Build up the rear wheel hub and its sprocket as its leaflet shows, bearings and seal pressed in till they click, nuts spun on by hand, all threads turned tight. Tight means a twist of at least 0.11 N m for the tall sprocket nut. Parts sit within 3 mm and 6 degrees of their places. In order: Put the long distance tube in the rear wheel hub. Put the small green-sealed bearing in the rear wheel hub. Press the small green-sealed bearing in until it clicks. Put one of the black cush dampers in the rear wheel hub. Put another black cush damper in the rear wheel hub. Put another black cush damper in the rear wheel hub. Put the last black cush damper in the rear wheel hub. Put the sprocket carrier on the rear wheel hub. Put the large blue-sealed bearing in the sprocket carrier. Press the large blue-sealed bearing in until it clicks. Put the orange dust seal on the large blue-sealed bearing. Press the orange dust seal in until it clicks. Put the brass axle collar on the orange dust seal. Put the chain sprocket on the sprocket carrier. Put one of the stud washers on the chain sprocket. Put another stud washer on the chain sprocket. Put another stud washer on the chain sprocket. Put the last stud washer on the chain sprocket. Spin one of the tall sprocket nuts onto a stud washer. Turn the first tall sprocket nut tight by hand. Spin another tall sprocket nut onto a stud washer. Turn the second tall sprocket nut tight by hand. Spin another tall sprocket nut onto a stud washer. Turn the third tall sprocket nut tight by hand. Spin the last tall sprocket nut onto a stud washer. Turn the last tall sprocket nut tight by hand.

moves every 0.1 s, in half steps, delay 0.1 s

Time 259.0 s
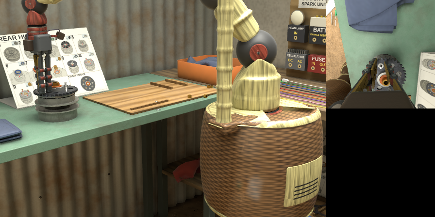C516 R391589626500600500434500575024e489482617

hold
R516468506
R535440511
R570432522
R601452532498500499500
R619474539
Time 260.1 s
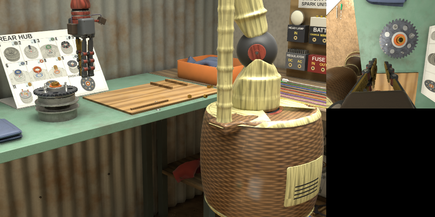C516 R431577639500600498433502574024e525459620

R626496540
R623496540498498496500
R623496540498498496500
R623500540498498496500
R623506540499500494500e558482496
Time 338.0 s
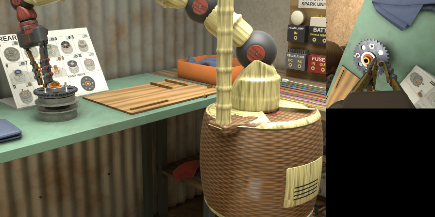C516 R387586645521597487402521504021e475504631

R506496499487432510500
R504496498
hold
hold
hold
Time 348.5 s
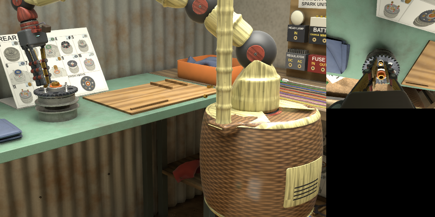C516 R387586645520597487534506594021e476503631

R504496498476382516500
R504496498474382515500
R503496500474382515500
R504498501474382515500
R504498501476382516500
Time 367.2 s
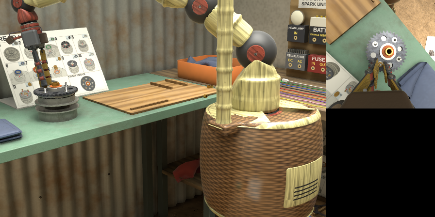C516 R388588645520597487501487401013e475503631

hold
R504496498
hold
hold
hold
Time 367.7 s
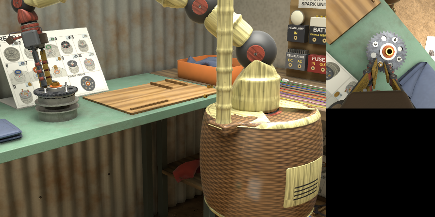C516 R388588645520597487501487401020e476503631

R504492501491458508500
R504488501480416515500
R506486499475396518500
R504488498475394521500
R503492500475394521500
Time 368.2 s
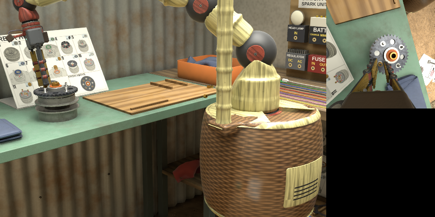C516 R388586645518597485556477420021e477501631

R503494500476392522500
R504500501476392522500
R506500499478392523500
R506502499480394525500
R504502498480394525500
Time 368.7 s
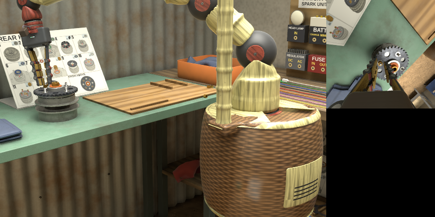C516 R388587645514597482599486506021e479499632

R503502500481392526500
R503502500482400524488
R504498501489436517500
R504496501496474507500
hold
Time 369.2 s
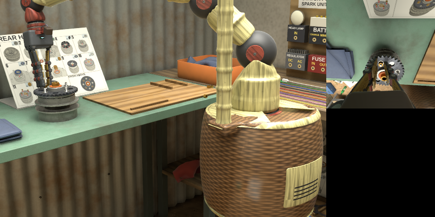C516 R388588645511597479568508573021e480498633

hold
hold
hold
hold
R504494498500504500500
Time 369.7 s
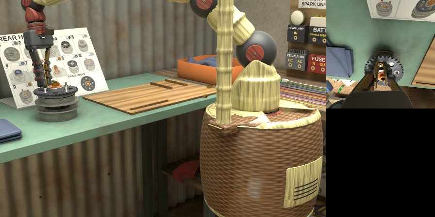C516 R388588645511597479567508574013e480498633

R504494498501518496500
R504496498504534493500
R503496500505544491500
R504496498506546489500
R504494498506546489500
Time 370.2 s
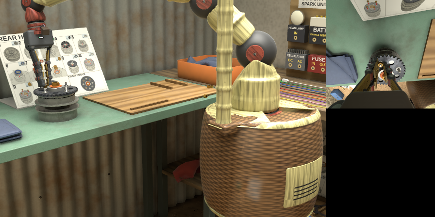C516 R388588645512597479585501552013e480498633

R503496497505544491500
R503496497505544491490
R504496498505542491500
R503496500504528495500
hold
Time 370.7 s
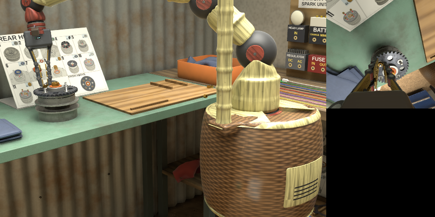C516 R388588645512597479598492520013e480498633

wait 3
R503496500500500500510
R503496500500500500508
hold
hold
R504496498
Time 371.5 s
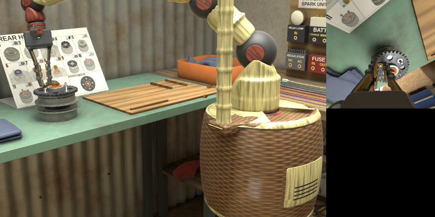C516 R388588645512597479598492519017e480498633

hold
R504494498499484502500
R503488500498456506500
R503488500495436509500
R504492498492430509500
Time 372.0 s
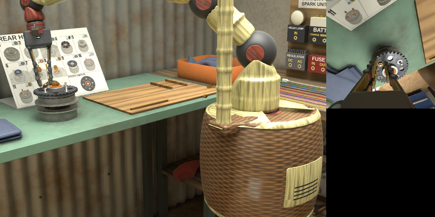C516 R388587645513597481592495538021e479499633

R503498497494428508500
R503502497494428508500
R503502497492430506500
R503500500492430506500
R503498500493444505487
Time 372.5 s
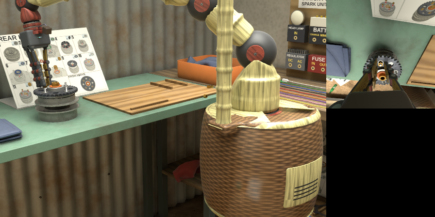C516 R388587645517597484557504582021e477501632

R503496500497472503500
hold
R506496499500500500500
hold
hold
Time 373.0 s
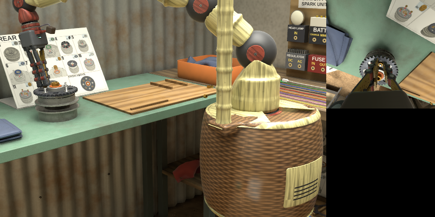C516 R388588645519597486534507594014e476503631

hold
hold
R504496498501510498500
R504496498507530495500
R504496498509546495500
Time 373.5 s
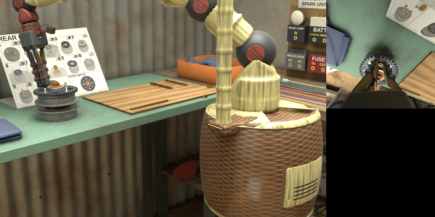C516 R388588645519597486539506592013e476503631

R504496498511550493500
R504496498509550492500
R503498500509552492500
R503498500507540495500
R503498500504522498500
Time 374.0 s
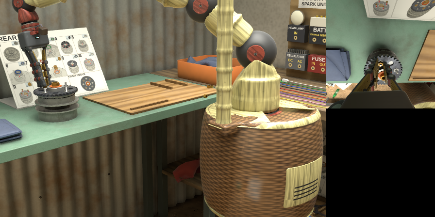C516 R388588645520597485575495567013e476503631

hold
hold
R504496498502500501510
R504496498502500501507
R504496498500500500500
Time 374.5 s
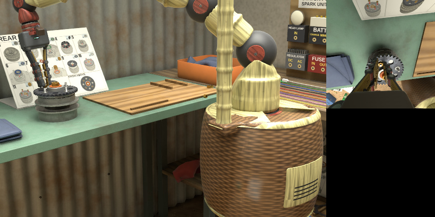C516 R388588645519597486578494562013e476502631

hold
R504496501
R504496501
hold
hold
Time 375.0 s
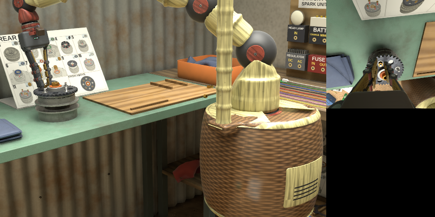C516 R388588645519597486578494562021e476503631

R506496499490486512500
R506496499482474522500
R509494502486478517500
R506494499494492508488
hold
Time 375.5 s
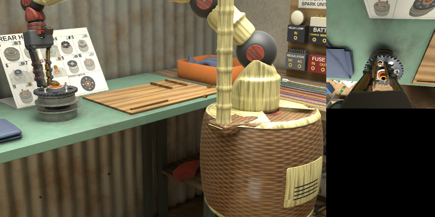C516 R388588645511597479569507572021e480498633

R501498498500500500500
R503496500
hold
hold
hold
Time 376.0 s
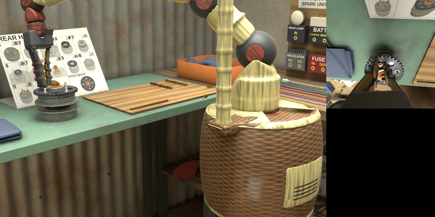C516 R388588645512597479569507572014e480498633

hold
R503494500500504500500
R503494500504522495500
R503494500505542491500
R504494498506552489500
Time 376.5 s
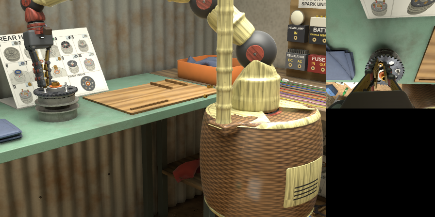C516 R388588645512597479579503561014e480498633

R504496498506554489500
R504496498507554488500
R504496498506552489500
R504496498504534493500
hold
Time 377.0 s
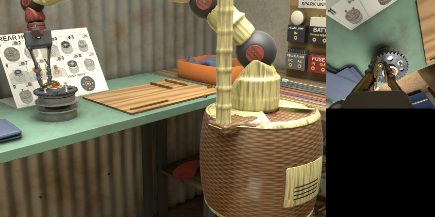C516 R388588645512597479597493522013e480498633

hold
R504496498500500500490
R504496498500500500510
R504496498500500500508
hold
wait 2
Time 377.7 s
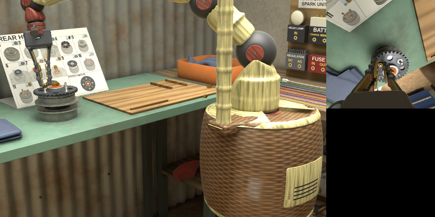C516 R388588645512597479597493522016e480498633

hold
hold
hold
hold
hold
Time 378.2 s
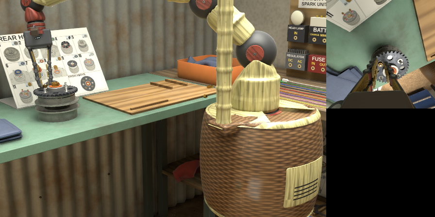C516 R388588645512597479597493522021e480498633

R504496501
hold
hold
hold
R503474500
R509454502500498500504
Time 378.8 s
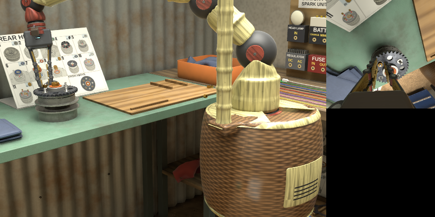C516 R388587645512597479597493522021e480498633

R541454513502492501500
R578474526502484501500
R606486536502476501500
R616492539503468500500
R619496542506462499500
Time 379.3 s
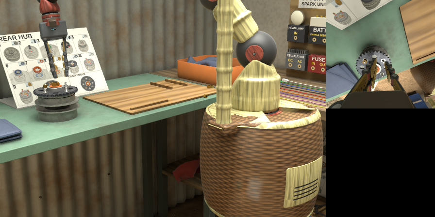C516 R407581652514597483593493537025e494483633

R619496542506458499500
R620496543504454501500
R620496543504454501500
R622496541506452499500
R620494543507450501500
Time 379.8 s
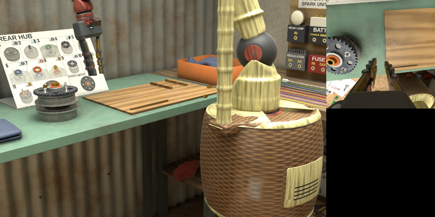C516 R438581663517598493571493570025e515468631

R620496543506450502500
R620496543505450504500
R620496543503448503500
R619496542504448501500
R618496543505448504500
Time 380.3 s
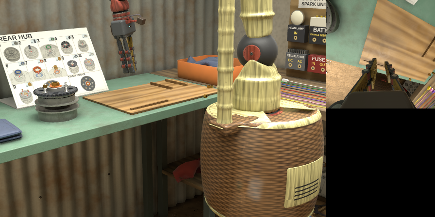C516 R469581673513599504534491594025e538459627

R618496543505448504500
R620494543505450504500
R619496542502450504500
R619496542502450504500
R618498543502452504500
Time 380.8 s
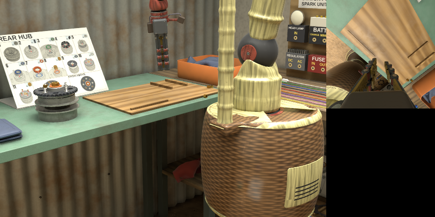C516 R499581684504599511490490599025e560454618

R618498543502454504500
R616504542502454504500
R610526540500456503500
R598552535500458503500
R572580526502462501500
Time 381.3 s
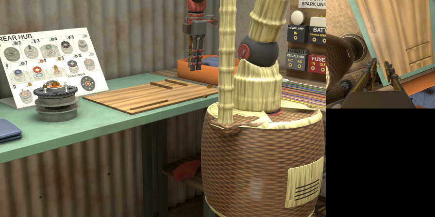C516 R528587694494599510452488587025e567454613

R548594517502468501500
R525590508502476501500
R512570502500484500500
R506538499
R503512500503498500500
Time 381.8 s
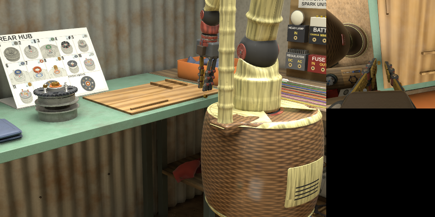C516 R534607696492599508436488576025e563458627

hold
hold
hold
hold
R500498500
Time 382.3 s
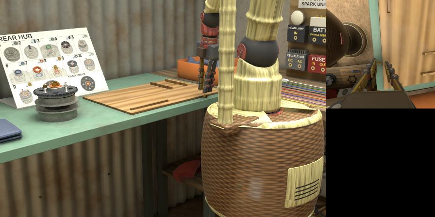C516 R534607696491599510436487576025e563458627

R497498500
hold
hold
hold
R504506495
R506514492500502500500
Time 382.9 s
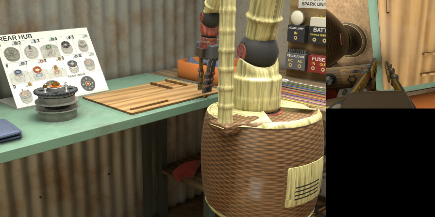C516 R534607696491599510436487576025e563458628

R506518492
R504516498
R503512500
R500508500
R500504500
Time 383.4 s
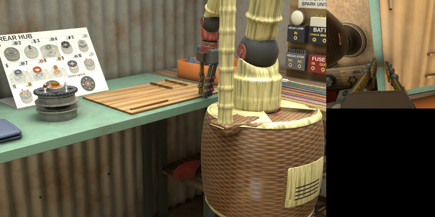C516 R534611696492599510437487577025e562459630

R501500498
hold
R501496498500500500484
hold
hold
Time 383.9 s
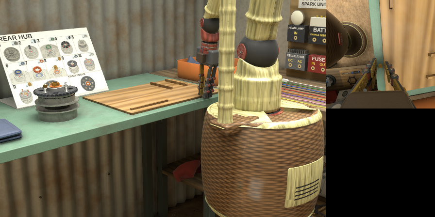C516 R534612696492599510437487577025e561460631

hold
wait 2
R503498500
R503498500500500500497
hold
hold
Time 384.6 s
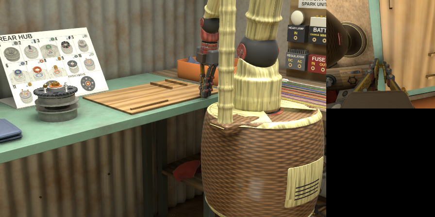C516 R534612696492599510437487577011e561460631

hold
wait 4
R503498497
hold
hold
hold
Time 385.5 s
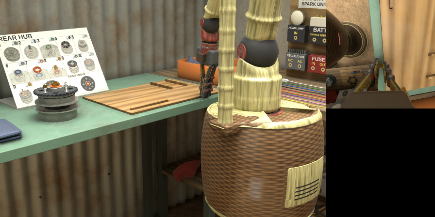C516 R534612696492599510437487577010e561460631

R497480503494498495500
R494466508486498488500
R490464515477496481500
R490478515471494476500
R489486517471494473500
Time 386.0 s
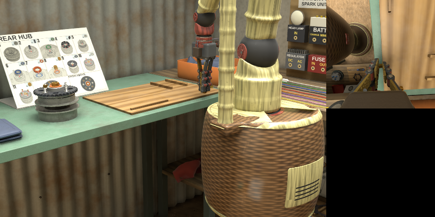C516 R532607698504600495434506575010e557460637

R488492514471494473500
R488494514469494472500
R488494514470494470500
R488496514472494471500
R488498514472494471500
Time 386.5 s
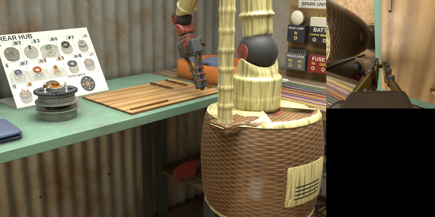C516 R529605702529591471437541565010e544468657

R487500515472496471500
R486504517472494471500
R486512517476494475500
R487520515483496480500
R494520508491498490500
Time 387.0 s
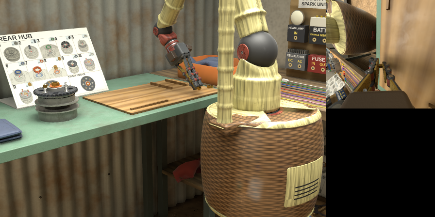C516 R525608707549574454446567551010e530484674

R500516500
R504508498
R503504500
R500502500
hold
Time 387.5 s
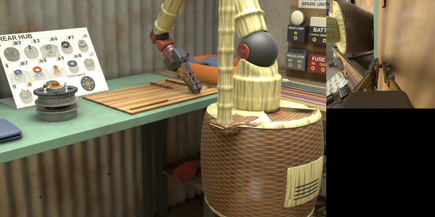C516 R525611707550572453447569549010e529487676

hold
hold
hold
R503500500
hold
hold
R503500500500500500504
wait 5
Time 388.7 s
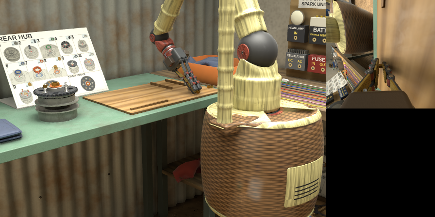C516 R524611707550572453447569549014e528487677

hold
R501498498
R499496502
R496494505
R495494506
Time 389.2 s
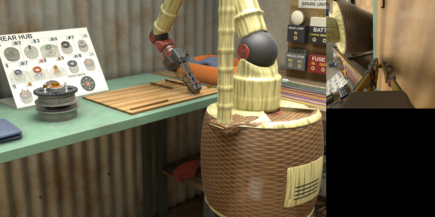C516 R524611707551572453447569549014e528487677

R495496506
R496498505
R496498505
R495496506
R493496505
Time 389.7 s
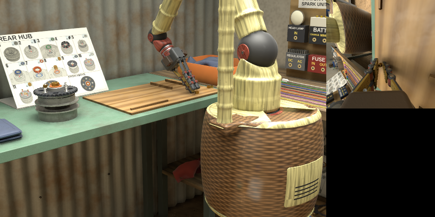C516 R522611709551572453447569549014e527488678

R496498505
hold
hold
hold
R500490500
R499482502502500501513
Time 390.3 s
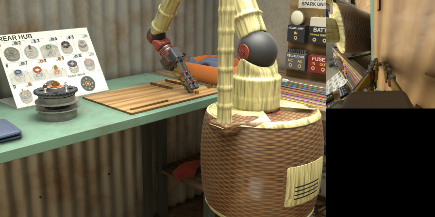C516 R521611710551572453447569549014e527488678

R503472500506502508500
R509470495513504513500
R514476493521506522500
R511488493527506527500
R508494494528506529500
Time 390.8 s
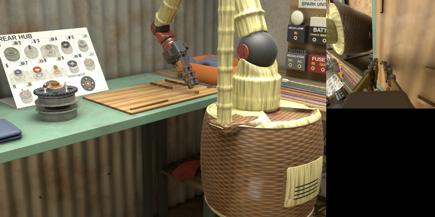C516 R523606709540582460442557558020e536477668

R507496495528506529500
R507496498530508530500
R508498496531508528500
R509498495531508528500
R508498494529506527500
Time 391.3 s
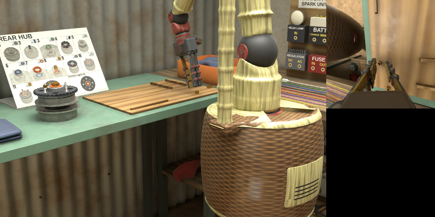C516 R524606708516597483436523573027e549465651

R515500492525506523500
R520502488520504517500
R515502492512502510500
hold
hold
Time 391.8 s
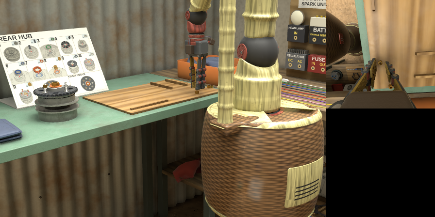C516 R527607706500600500436500577027e556461641

hold
R501506498500482500500
R504516498500468500500
R503520500500474500500
R502514501500490500483
